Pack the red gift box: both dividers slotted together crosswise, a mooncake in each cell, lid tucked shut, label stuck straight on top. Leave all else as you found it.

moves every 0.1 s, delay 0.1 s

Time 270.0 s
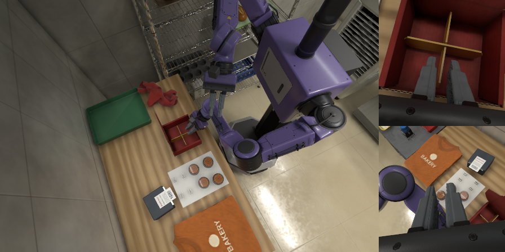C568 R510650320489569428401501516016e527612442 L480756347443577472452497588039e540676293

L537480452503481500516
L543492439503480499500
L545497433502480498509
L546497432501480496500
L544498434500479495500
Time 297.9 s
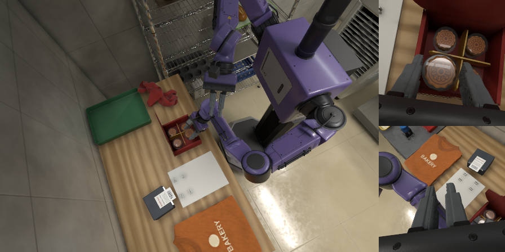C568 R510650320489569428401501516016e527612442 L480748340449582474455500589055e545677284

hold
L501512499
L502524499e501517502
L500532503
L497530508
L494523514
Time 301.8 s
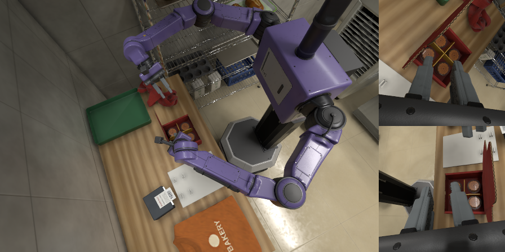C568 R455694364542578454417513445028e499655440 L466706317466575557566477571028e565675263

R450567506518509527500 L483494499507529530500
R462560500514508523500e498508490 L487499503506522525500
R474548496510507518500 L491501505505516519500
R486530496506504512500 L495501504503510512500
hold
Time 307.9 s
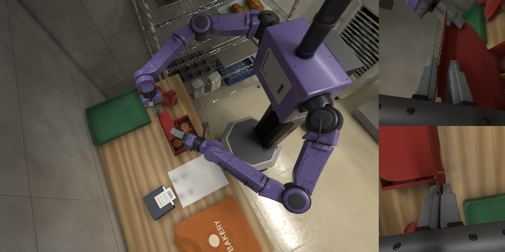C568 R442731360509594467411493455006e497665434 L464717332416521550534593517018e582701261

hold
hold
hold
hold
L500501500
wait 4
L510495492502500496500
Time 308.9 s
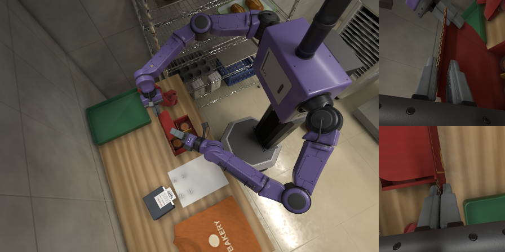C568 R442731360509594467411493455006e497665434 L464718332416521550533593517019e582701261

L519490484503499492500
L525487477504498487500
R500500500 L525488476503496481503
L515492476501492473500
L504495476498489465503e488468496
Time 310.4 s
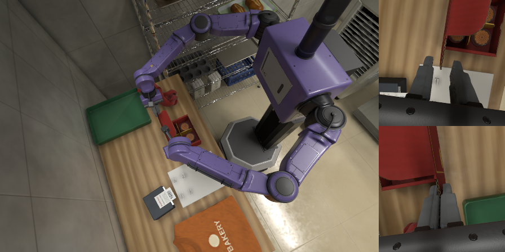C568 R441731360509594467411493455006e497665434 L466718311478593528589508544027e558672268

hold
hold
hold
L497512504
L494525508499500501500
L492535511499501502500
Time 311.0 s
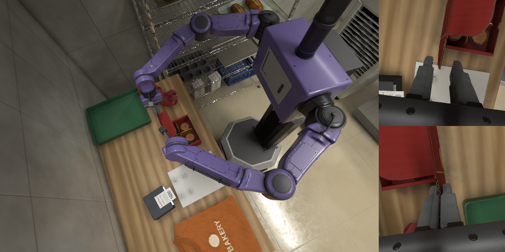C568 R441731360509594467411493455006e497665434 L466721312479594528589507544027e557673269

L492535511
L494526508
L497516505
hold
hold
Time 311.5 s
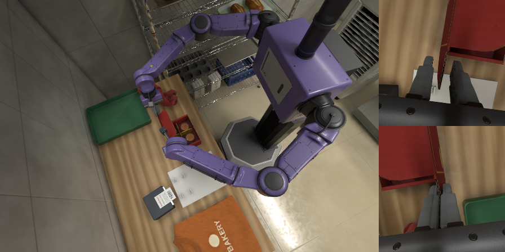C568 R441731360509594467411493455006e497665434 L463731315478594527590509544027e555677271

hold
L500500500500500500481
hold
hold
hold
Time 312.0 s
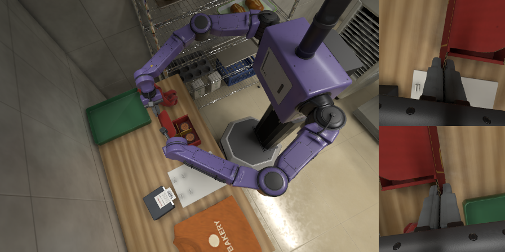C568 R441731360509594467411493455006e497665434 L463731315478594527590509544007e555677271

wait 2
R501501501498507500500 L501500501502493501500
R503501502495514500500 L502500501504486502500
R505501503492523500500 L504500502506477504500e516511486
R506501503491529499500 L505500504507471505500e518513485
R507502502490533498500 L506501505508467506500
R507502501490535498500 L505501506508466507500
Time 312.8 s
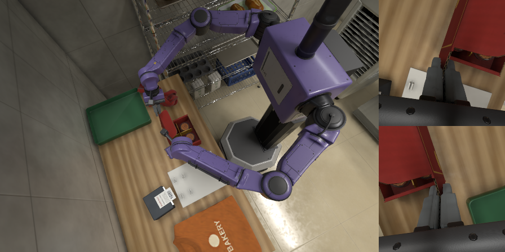C568 R443731361500591458403491479007e497663446 L465731316467591526575509565007e560681267

R507502500489535499500 L504501506508465507500
R507502499489535500500 L503501507508465508500
R507502498489536500500 L502501507508465508500
R507502497489536501500 L502501507507465509500
R506502496489536501500 L501502508506465509500e498511504
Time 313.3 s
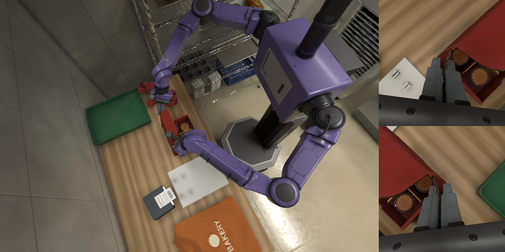C568 R446731361478585451405492529007e499659456 L467731318448584513535507593008e565684264

R506502495489535502500 L500502508505465509500
R506502494490535503500 L499502508504464509500
R506502494490535503500 L498502508503464509500
R505502493491535504500 L497502508503464509500
R503501492492535504500 L496502508502465508500
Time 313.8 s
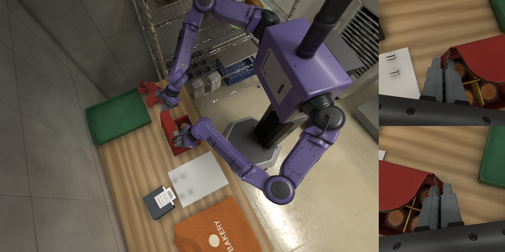C568 R449731360453577457430497571007e500653453 L467731321437577489486503599007e560686269

R502501492494531504500 L496501507502469506500
R502501493496526503500 L497502506501474504500
R504503497496517504500 L501503505499483505500
R506505500496509507500 L505505504497491508500
R510507504494503512500 L510508505494497512500e500506502
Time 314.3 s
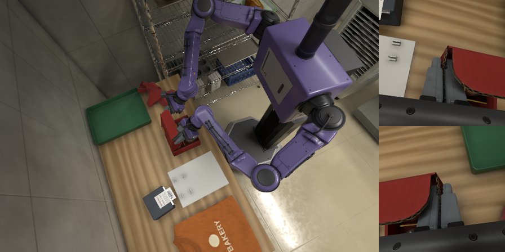C568 R450731358436572472460501592007e499653446 L467731324438571467451499587007e552685276

R514509506493501516500 L514510507493499515500e502509501
R516511507492500518500 L516512508491500517500
R516512507491500519500 L516513508491500518500
R515513506491500519500 L515514508491500519500
R515514506491500520500 L514515507491500519500
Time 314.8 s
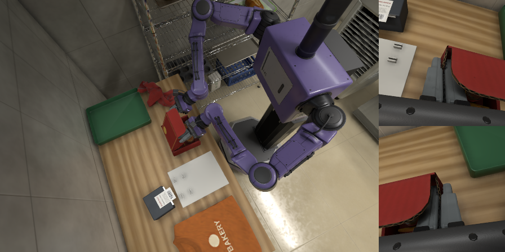C568 R456735361422553466461502592007e498658448 L473735327425552459450498587007e552688277

R515515505491499520500 L514516507491500519500
R515516505491499520500 L514517506491500519500
R513517505491500520500 L513517506491500519500
R513517504491500519500 L512517506491500519500
R511515503492500517500 L510515506492500517500
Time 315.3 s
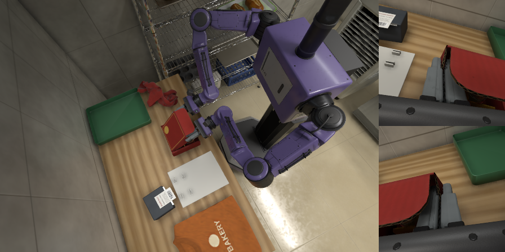C568 R462741364411523461460504592007e497667440 L479741330414523454451495587007e548691284

R509513502493499514500 L508513504493500514500
R506509501 L505508503495500509500
R503505501498500505500
hold
R501501500
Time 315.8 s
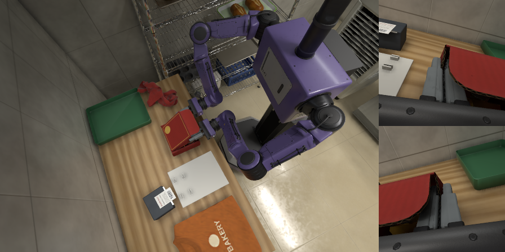C568 R465745365409509459459505591007e497673435 L481745331412509452452495588007e546694289

hold
hold
R500500500500500500521
hold
hold
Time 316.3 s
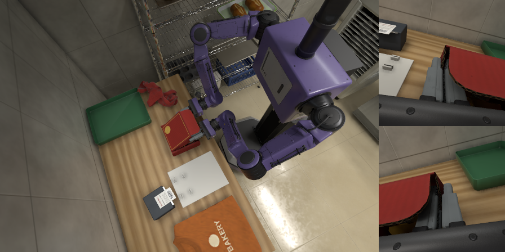C568 R465745365409509459459504591028e497673435 L481745331412509452452495588007e545694289

R500500500 L500501500
R508499503
R522498509e500495495
R534497515502499499500
R539498519505498496500
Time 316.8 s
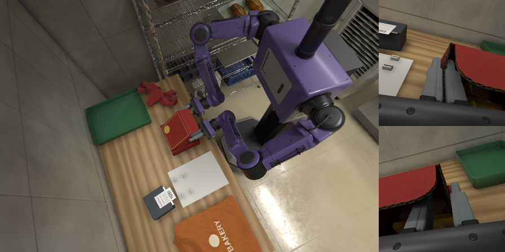C568 R470744367409509459459504591028e497672434 L481745331412509453452495588007e545694289

R531500520512496490505
R518503521521494483500
R504505522527491478506
R493506524530488476500
R485507526529485476510
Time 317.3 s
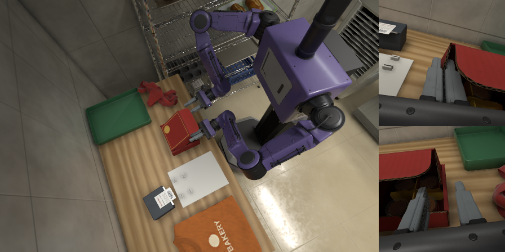C568 R477745376418539458450488586039e498660447 L481745331412509453452496588007e545694289

R478506527526483476500
R473505526522481477509e523456535
R468504524517479478500e521459519
R465502519512479479510e516463503
R462501515507479480500e510470488
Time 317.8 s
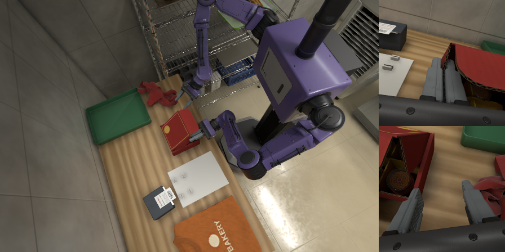C568 R463748386449575458423483562068e505643460 L481745331412509452452496588007e545694289

R461499507501480481511
R461499500495481481500
R463499491488483479510
R467499482483486477500
R472500473478490474504
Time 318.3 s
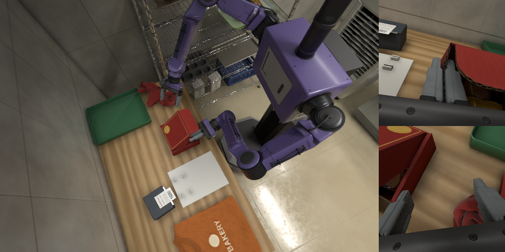C568 R449748385480580443410509543089e504642451 L481745331412509453452495588007e545694289

R477500464475494473500
R483502457473498472500
R488504453473503472500
R493505455476505475500
R497506461481506479500
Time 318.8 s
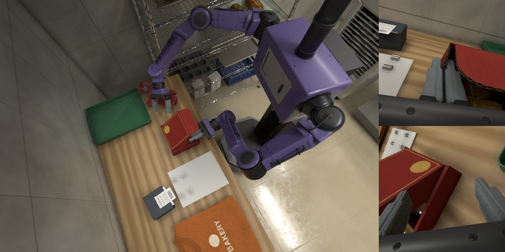C568 R442749368509558419422555530093e497666443 L481745331412509453452496588007e545694289

R500505472487505486500
hold
R500501493496502497500
R500501498
hold
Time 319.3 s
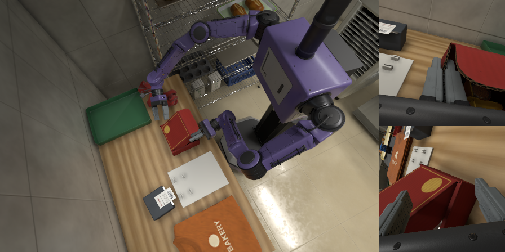C568 R442750361513547413431568526093e497676440 L481745331412509453452496588007e545694289

hold
hold
hold
R496500499500499501500
R493501498500499502500
R494505490
